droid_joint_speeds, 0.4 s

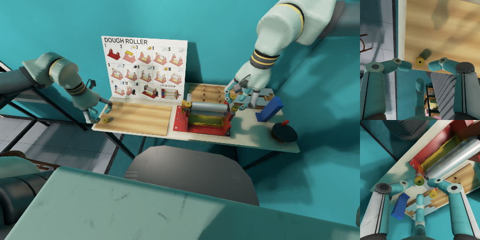R joints 120 34 -110 113 -97 95 -159, 437 -144 186, 0 0 -100, 92 39 0, 37, tips 0 -26 147, 23 13 147, -22 13 147. L joints 111 82 -117 119 -121 100 -42, 362 439 61, 0 0 -100, 68 -73 0, 38, tips 0 27 132, 23 -13 133, -24 -14 133. Torso joints 311. Base. Camera 95 14 514, 56 10 -82, 18 -98 0

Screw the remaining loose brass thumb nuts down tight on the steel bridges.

[0.00, 0.00, 0.00, 0.00, 0.00, 0.00, 0.00, 0.74, 0.000, 0.000, 0.000, 0.000, 0.000, 0.000, 0.000, 0.000, 0.000, -0.23, -0.02, -0.06, -0.01, -0.02, -0.32, 0.19, 0.73, 0.000, 0.000, 0.000, 0.000, 0.000, 0.000, 0.000, 0.000, 0.000, 0.000, 0.000, 0.000, 0.000]
